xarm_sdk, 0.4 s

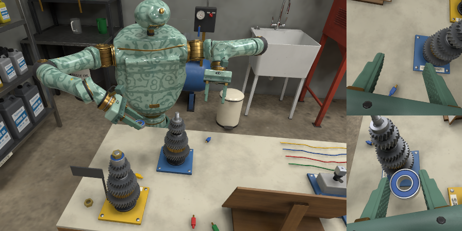R 569 -105 1023, 11 75 -65, 99 -15 0, 43. L 498 214 1045, 59 -25 -77, -39 -92 0, 58. Base. Camera 1275 -117 1534, -81 16 -57, 19 98 1
right.set_servo_cartesian([569.3, -105.2, 1022.8, -179.7, -49.5, 81.3])
right.set_gripper_position(332)
left.set_servo_cartesian([497.8, 214.3, 1044.7, -179.6, -39.7, -23.4])
left.set_gripper_position(451)
base.move(0.0, 0.0, 0.0)

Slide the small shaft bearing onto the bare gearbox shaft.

right.set_servo_cartesian([561.4, -20.1, 1063.9, -179.9, -50.0, 86.3])
right.set_gripper_position(253)
left.set_servo_cartesian([497.8, 213.9, 1044.8, -179.6, -39.6, -23.5])
